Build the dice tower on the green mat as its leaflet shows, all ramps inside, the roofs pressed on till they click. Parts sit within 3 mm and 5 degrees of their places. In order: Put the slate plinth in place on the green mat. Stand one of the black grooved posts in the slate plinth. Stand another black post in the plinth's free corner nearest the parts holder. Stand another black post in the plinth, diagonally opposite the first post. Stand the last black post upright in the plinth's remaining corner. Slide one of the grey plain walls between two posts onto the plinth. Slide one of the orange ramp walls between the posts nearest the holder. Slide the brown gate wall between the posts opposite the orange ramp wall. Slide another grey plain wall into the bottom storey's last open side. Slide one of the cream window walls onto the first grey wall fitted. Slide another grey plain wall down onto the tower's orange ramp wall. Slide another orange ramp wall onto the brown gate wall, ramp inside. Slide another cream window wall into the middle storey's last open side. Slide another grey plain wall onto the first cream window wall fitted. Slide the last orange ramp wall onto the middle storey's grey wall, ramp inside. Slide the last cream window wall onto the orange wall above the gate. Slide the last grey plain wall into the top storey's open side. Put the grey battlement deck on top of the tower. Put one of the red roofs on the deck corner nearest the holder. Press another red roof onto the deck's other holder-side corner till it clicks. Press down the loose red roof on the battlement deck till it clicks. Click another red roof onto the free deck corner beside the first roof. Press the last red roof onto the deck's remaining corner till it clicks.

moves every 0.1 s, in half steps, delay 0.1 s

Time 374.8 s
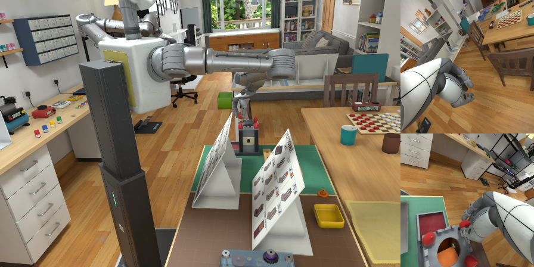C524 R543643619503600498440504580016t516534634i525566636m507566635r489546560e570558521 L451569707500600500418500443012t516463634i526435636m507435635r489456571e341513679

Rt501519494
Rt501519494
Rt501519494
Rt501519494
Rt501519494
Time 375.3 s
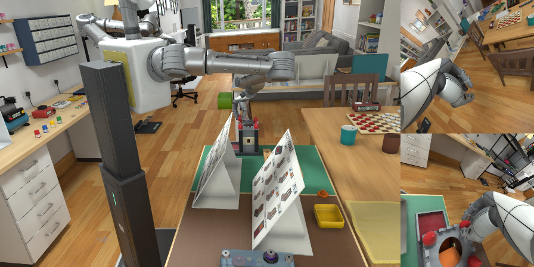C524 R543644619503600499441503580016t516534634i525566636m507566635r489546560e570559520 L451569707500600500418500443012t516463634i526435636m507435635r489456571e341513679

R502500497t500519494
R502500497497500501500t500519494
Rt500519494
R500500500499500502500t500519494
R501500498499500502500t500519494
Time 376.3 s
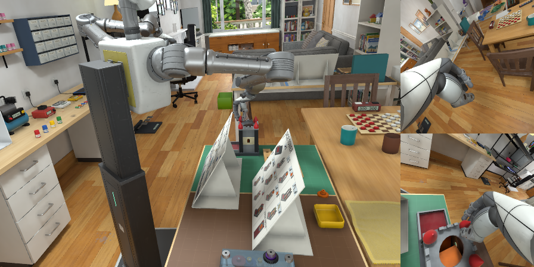C524 R544647619502600496441504580016t516534634i525566636m507566635r489546560e570560522 L451569707500600500418500443012t516463634i526435636m507435635r489456571e341513679

Rt500519494
Rt500519494
Rt500519494i499490497
Rt501523492i498488496m499490496
Rt503535485i497482493m499484493
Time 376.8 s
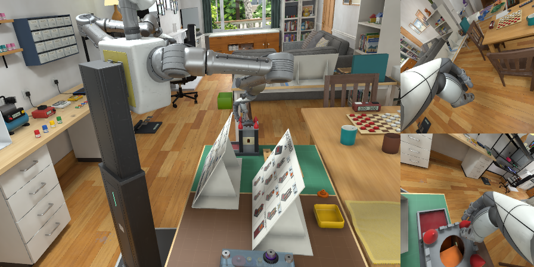C524 R544647619502600496441504580016t516534634i526566636m507566635r489546560e570560522 L451569707500600500418500443012t516463634i526435636m507435635r489456571e341513679

Rt503537483i496481492m499483492
R499500497t503538482i496480492m499482492
R499504497t503537482
R499508497t503537483i497479492
R499514497499500502500t503537483
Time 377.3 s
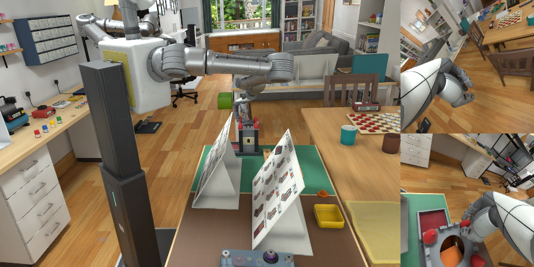C524 R544647619502600496441504580014t516535634i525566635m504565635r489546560e570561522 L450569707500600500418500443012t516463634i526435636m507435635r489456571e341513679

R499520497t502537483
R500524496t502537483
Rt505537482m501483491
R499522494t505537482
Rt504537483
Rt504537483
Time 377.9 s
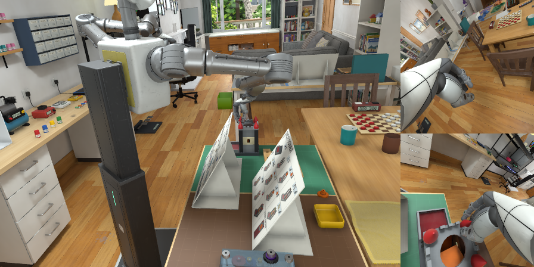C524 R544648619502600496441504580013t516535633i526565635m504564634r489546560e570561523 L450569707500600500418500443012t516463634i526435636m507435635r489456571e341513679

Rt504537483m502483492
R499514494t504536483
R499510494t504537483
R498506496t504536483e500500504
R498502496t504536484e501494503
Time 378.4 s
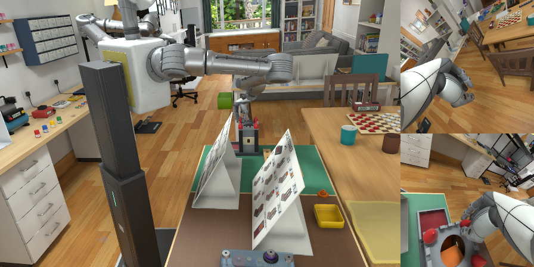C524 R544648619501600495441505580013t516535633i527565636m505565635r489546560e570561523 L451569707500600500418500443012t516463634i526435636m507435635r489456571e341513679

R498498496t504536484
R498496496t504536483
Rt504536483m500482490
R498494499t504536483
Rt504536483
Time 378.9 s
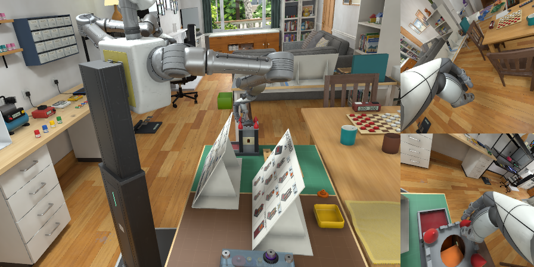C524 R544648619501600495441505580013t516536633i527566636m504565635r489546560e570560523 L451569707500600500418500443012t516463634i526435636m507435635r489456571e341513679

Rt504536483
Rt504536483
Rt504536484
Rt504536483
R499500497t504536483
R499506497t503528489i496484494m501486493
Rt501510497i499494498m501495498
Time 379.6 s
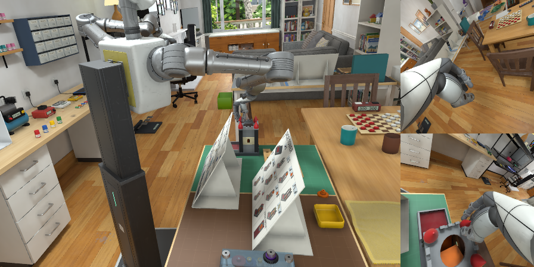C524 R544648619501600495441505580013t516536633i527566636m504565635r489546560e570560523 L451569707500600500418500443012t516463634i526435636m507435635r489456571e341513679

Rt500499500i501500500m500501500
Ri500501500
hold
R498502496t500500499i499501500m500501500
Rt500498500i500503500m500503500
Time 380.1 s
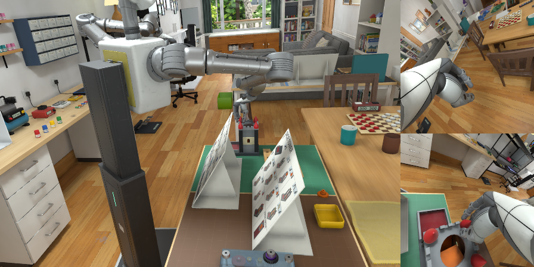C524 R544648619501600495441504580018t516533634i527568636m504567635r489546560e570560523 L451569707500600500418500443012t516463634i526435636m507435635r489456571e341513679

Rt499494500i500507499m501507500r500499503
R499500497t499492501i499508499m502508500r500498506
Rt499496501i499504500m502505500r500497507
R499496497r500499506
R499476497i500499500m501500500r500500505
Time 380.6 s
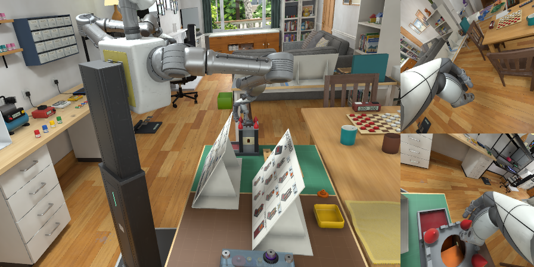C524 R544648619501600495441504580033t515526634i526576636m506575635r489543567e570560523 L451569707500600500418500443012t516463634i526435636m507435635r489456571e341513679

R496454495r500500503
R480436487
R462428478
R444430466
R429436459
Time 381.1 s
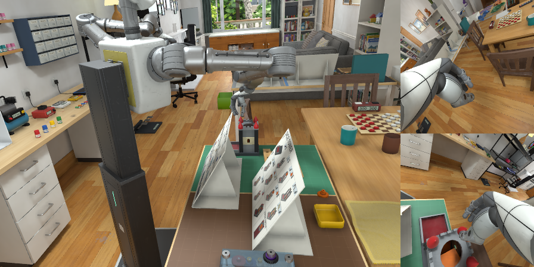C524 R538634616501600496441504580032t515527634i526575635m506575635r489543571e571551517 L451569707500600500418500443012t516463634i526435636m507435635r489456571e341513679

R429444459
R437452464e500474481
R455466473
R472480484
R488490492
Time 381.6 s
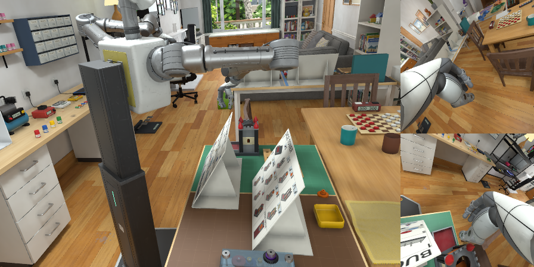C524 R523621607502600496441504580032t515527634i526575635m506575635r489543571e571546512 L451569707500600500418500443012t516463634i526435636m507435635r489456571e341513679

R496496495
hold
hold
hold
hold
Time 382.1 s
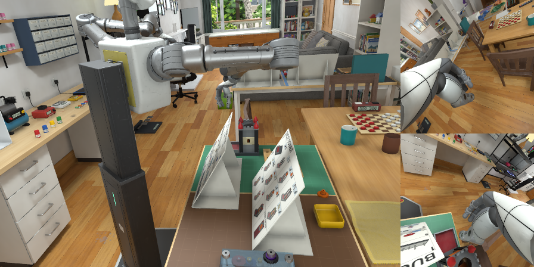C524 R522621607501600495441504580032t515527634i526575635m506575635r489543571e571546512 L451569707500600500418500443012t516463634i526435636m507435635r489456571e341513679

hold
hold
hold
hold
hold
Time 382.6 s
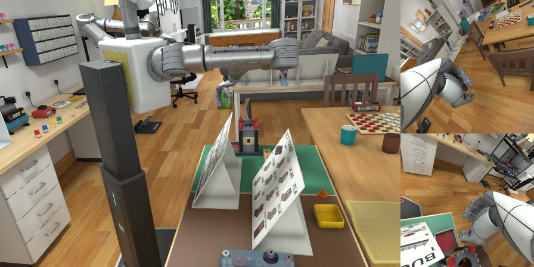C524 R522621607501600495441504580032t515527634i526575635m506575635r489543571e571546512 L451569707500600500418500443012t516463634i526435636m507435635r489456571e341513679

done
